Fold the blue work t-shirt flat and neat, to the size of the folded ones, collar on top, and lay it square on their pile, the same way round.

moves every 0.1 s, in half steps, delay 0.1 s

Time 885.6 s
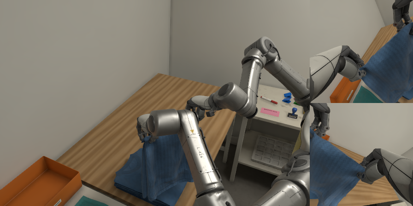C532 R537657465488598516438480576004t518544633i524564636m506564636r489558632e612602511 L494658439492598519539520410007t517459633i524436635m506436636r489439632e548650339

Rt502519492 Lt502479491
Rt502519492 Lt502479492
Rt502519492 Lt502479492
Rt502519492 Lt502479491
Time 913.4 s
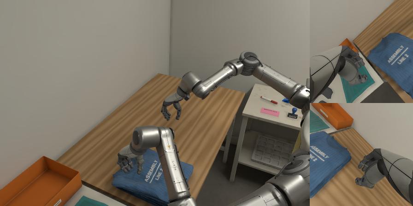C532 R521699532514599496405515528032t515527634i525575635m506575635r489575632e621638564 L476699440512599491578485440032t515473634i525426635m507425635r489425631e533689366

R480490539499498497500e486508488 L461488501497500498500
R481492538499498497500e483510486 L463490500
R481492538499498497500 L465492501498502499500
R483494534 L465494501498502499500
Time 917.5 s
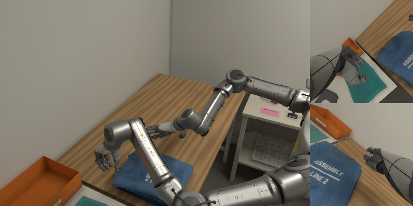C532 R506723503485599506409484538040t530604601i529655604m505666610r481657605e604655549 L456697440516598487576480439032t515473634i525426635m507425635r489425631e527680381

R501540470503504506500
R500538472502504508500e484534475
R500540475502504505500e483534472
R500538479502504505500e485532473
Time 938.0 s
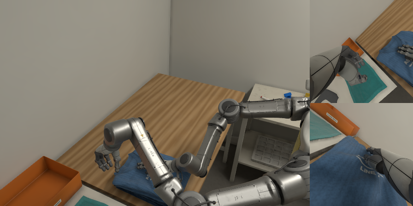C532 R500756476477597511414475543039t530605601i529654605m505666610r481657605e593684521 L456697440516598487577480439032t515473634i525426635m507425635r489425631e527681381

R503510502
R502508501
R503508499
R504508500
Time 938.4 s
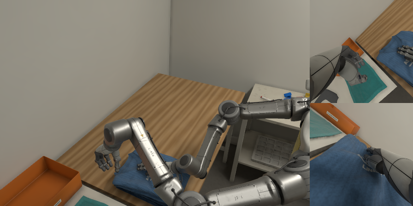C532 R500759476477597511414475543039t531605601i529654605m505666610r481657605e593686520 L456696440516598487577480439032t515473634i525426635m507425635r489425631e527681381

R504510500
R504510500t500499501
R504510500
R502510501
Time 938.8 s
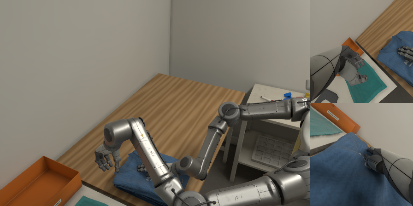C532 R500761476477597511414474543038t531606599i529654605m505666610r481657605e594687520 L456696440516598487577480439032t515473634i525426635m507425635r489425631e527681381

R502510501t499498503
R503508502
R503506502t499496505
Rr500499501
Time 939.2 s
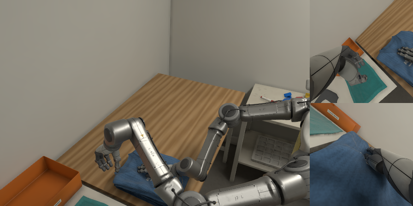C532 R500763476477597512414474543037t531607598i529654605m505666610r481657605e594689519 L456696440516598487577480439032t515473634i525426635m507425635r489425631e527681381

Rt499495506
Rt498494507
Rm500499500
hold
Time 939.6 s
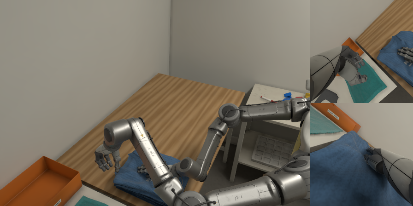C532 R500763476477597512414474543039t530605601i529654605m505666610r481656605e594689519 L456697440516598487576480439032t515473634i525426635m507425635r489425631e527681381

hold
hold
R502488501e497488496
R502476501
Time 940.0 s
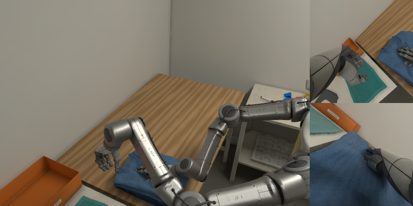C532 R500763476477597511414474543040t530604602i529654605m505665610r481656605e594689519 L456696440516598487577480439032t515473634i525426635m507425635r489425631e527681381

R502470501
R503470502t500500501
R503466499t500502498
R503466499t501503497
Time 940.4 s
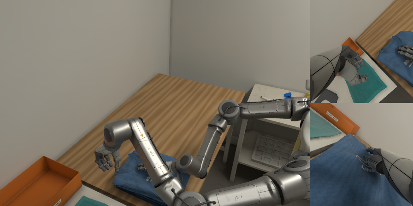C532 R500757476477597511414475543042t530601605i529654605m505665610r481656605e593685521 L456697440516598487576480439032t515473634i525426635m507425635r489425631e527681381

R503472499
R500476496t500501498
R498480483e493488480
R499484469
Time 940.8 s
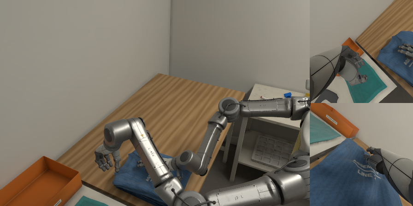C532 R500752475477597511414475543039t530605601i529654605m505665610r481656605e593682521 L456696440516598487577480439032t515473634i525426635m507425635r489425631e527681381

R499488461
R498492458500498500500
R499496465
R500502472
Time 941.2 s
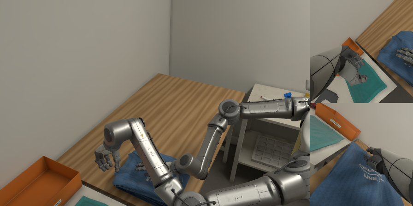C532 R499750467477597511413475543039t530604601i529654605m505665610r481656605e591681515 L456696440516598487577480439032t515473634i525426635m507425635r489425631e527681381

R500510479
R503516483
R502516488
R504514489e498510478
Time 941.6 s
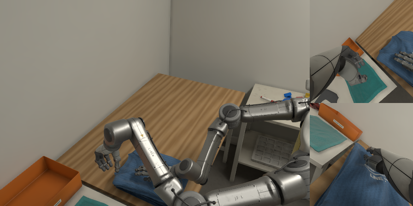C532 R498753462477597511413475543039t530604601i529654605m505665610r481656605e591683510 L456697440516598487576480439032t515473634i525426635m507425635r489425631e527681381

R503508495
hold
hold
hold
R503500502
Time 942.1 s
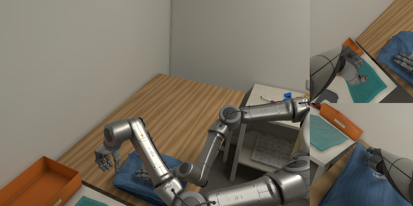C532 R498755461477597511413475543039t530604601i529654605m505665610r481656605e591684508 L456696440516598487577480439032t515473634i525426635m507425635r489425631e527681381

R504504500
R504506500
R503508499
R502510501
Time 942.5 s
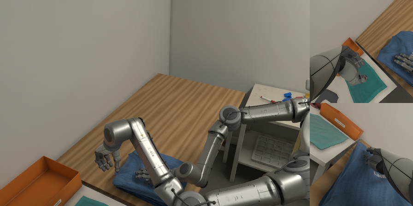C532 R499756461477597511413475543039t530604601i529654605m505665610r481656605e591685508 L456697440516598487576480439032t515473634i525426635m507425635r489425631e527681381

R503508502
R503508502
R503508502
R504510500
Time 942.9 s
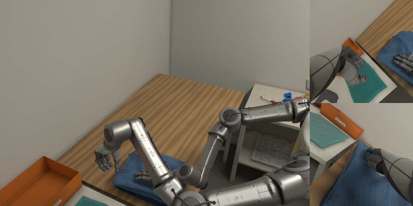C532 R498758461477597511413475543039t530604601i529654605m505665610r481656605e591687507 L456697440516598487577480439032t515473634i525426635m507425635r489425631e527681381

R504510500
R502510501500502500500
R502508501t500500501
R503508499
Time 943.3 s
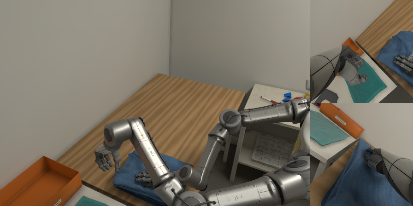C532 R498761461477597511414475543039t531605600i529654605m505665610r481656605e592689506 L456696440516598487577480439032t515473634i525426635m507425635r489425631e527681381

R504508500
R504508500
Rt499498503m500500501
R502502501500500500500t499497504
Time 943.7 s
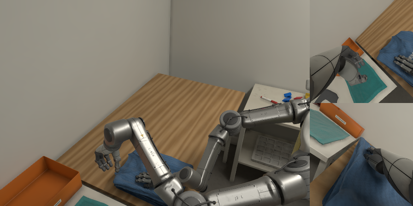C532 R499763461477597512414474543037t531606599i529654605m505666609r481656605e592690505 L456696440516598487577480439032t515473634i525426635m507425635r489425631e527681381

hold
hold
R504498500
Rt499498503
hold
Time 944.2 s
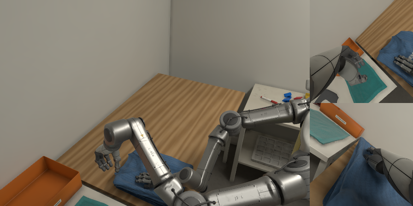C532 R499763461477597512414474543039t530604601i529654605m505666610r481656605e592691505 L456696440516598487576480439032t515473634i525426635m507425635r489425631e527681381

R503496502
R503488502
R502478501e497484498
R503472499
R503468499t500499500
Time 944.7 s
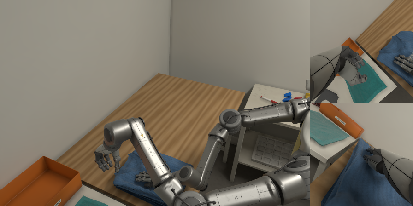C532 R498760461477597512414474543041t530603603i529654605m505665610r481656605e592689506 L456696440516598487576480439032t515473634i525426635m507425635r489425631e527681381

R503466502t500501499
R503462504t500502498
R502460501
R503458499
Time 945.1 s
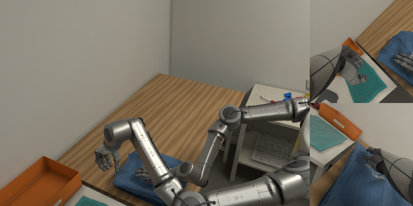C532 R498753461477597512414474543040t530604602i529654605m505665610r481656605e591684508 L456697440516598487576480439032t515473634i525426635m507425635r489425631e527681381

R503454502e497470505
R504452505498498499500e498466512
R509452512e498468520
R517448523497498496500
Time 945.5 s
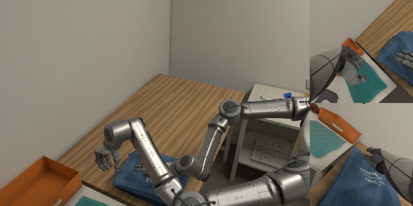C532 R499743462477597511413475543039t530605601i529654605m505665610r481656605e590678510 L456697440516598487576480439032t515473634i525426635m507425635r489425631e527681381

R523444536498498492500
R527444550496496491500
R533444560495496488500e516454573
R536444566493496487500e522452575 Le498500508
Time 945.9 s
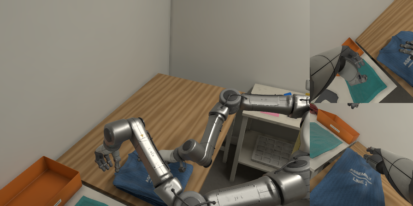C532 R504732470482598508411480541039t530605601i529654605m505665610r481656605e592670522 L456697440516598487576480439032t515473634i525426635m507425635r489425631e527681381

R537446569494494485500
R536448571494494485500
R533454569494496485500
R529456567496496486500e533464555
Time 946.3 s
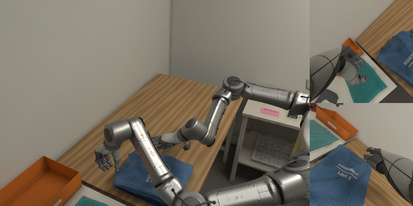C532 R512721485491600503408491538039t530605601i529654605m505665610r481656605e598660539 L456696440516598487577480439032t515473634i525426635m507425635r489425631e527681381

R527460563495496488500e531468547
R525462562495496488500e534472546
R524464564497494489500
R524466564497494489500
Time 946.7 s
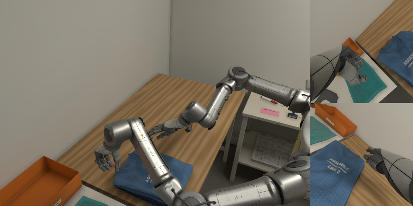C532 R517713499500600499406500535039t530605601i529654605m505665610r481656605e606652551 L456696440516598487576480439032t515473634i525426635m507425635r489425631e527681381

R522470563497496489500
R520472559497496489500
R519476556497496489500
R518476554496496491500
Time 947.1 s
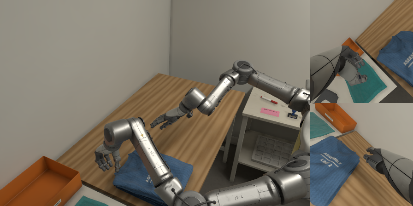C532 R522707512508600497406509532039t530605601i529654605m505665610r481656605e613648559 L456696440516598487576480439032t515473634i525426635m507425635r489425631e527681381

R517480551498496492500e521486519
R515482547498496492500
R513484542498498492500
R512488536498498495500
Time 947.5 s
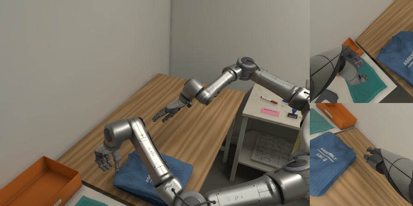C532 R525703522515599495405515528039t530605601i529654605m505665610r481656605e619645564 L456696440516598487576480439032t515473634i525426635m507425635r489425631e527681381

R509492521
hold
hold
Lt500501500i500499500m500499500r500499500
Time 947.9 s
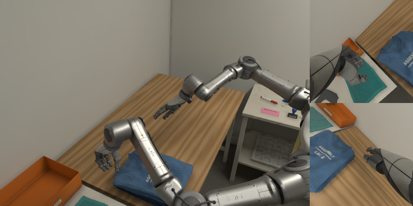C532 R526702526516598494405517528039t530605601i529654605m505665610r481656605e621645566 L456696440516598487576480439032t515473634i525426635m507425635r489425631e527681381

R507496499 L510496499t500502500i500498500m500498500r500498500
R512494500 L516494495
R514494499 L520494493501500503500t500503500i500497500m500497500r500497500
R515494497502500501500 L523492492m500498500r500498500
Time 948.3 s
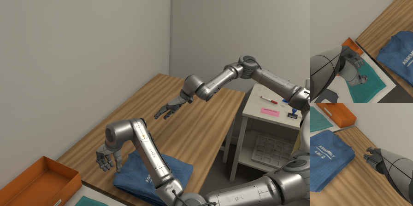C532 R527701526516599495405517528039t530605601i529654605m505665610r481656605e622644567 L458696440515598487577480439035t514475634i525424635m507423635r489423631e528681380

R518492496 L524492490502500501500t499504500i500496500m500496500r500496500
R520492497 L525494491t500502500i500498500m500498500r500498500
R520492497499500502500 L527494492502500501500t499504500i500496500m500496500r500496500
R520492497501500503500 L528492491t500502500i500499500m500499500r500499500
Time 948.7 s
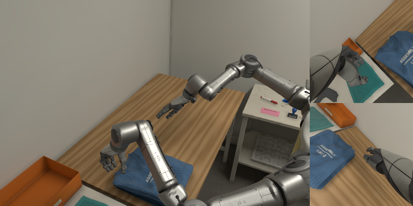C532 R530700525516599495405516528039t530605601i529654605m505665610r481656605e624643568 L462695438514598488577482439042t514478634i525420635m507420635r489419631e529683375

R522490498 L529492489502500501500t499505500i500496500m500496500r500496500
R523490497 L532492488502500501500t500502500i500499500m500499500r500499500
R523490497501500503500 L532490488502500501500t499504500i500495500m500496500r500495500
R524490498 L532492488502500501500t500501500i500498500m500499500r500499500
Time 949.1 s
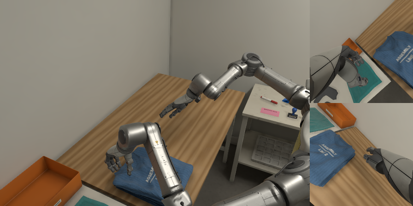C532 R534698524514599496405515528039t530605601i529654605m505665610r481656605e626642570 L468694435513599489577483439049t513482634i525417635m507417635r489416631e531685369

R525490496 L534492489502500501500t499504500i500496500m500495500r500496500
R525490496 L535492487502500501500t500501500i500499500m500499500r500499500
R524490498501500503500e511488504 L533490486501500503500t499504500i500496500m500496500r500496500
R525490496e513488505 L533492486501500503500t500501500i500499500m500499500r500499500
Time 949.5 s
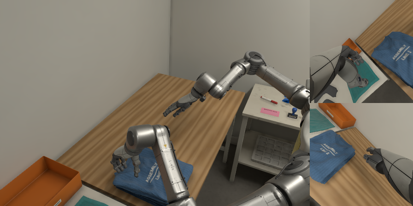C532 R539697523513599496405514528039t530605601i529654605m505665610r481656605e630641572 L475693433511599491577486438056t513485634i525413635m507413635r488413631e533686363

R525490496 L535492487502500501500t499504500i500496500m500496500r500496500
R523490497502500501500 L534492489502500501500t500501500i500499500m500499500r500499500
R523490497501500503500 L532492488502500501500t499504500i500496500m500496500r500496500
R523490497 L530492487502500501500t500501500i500499500m500499500r500499500
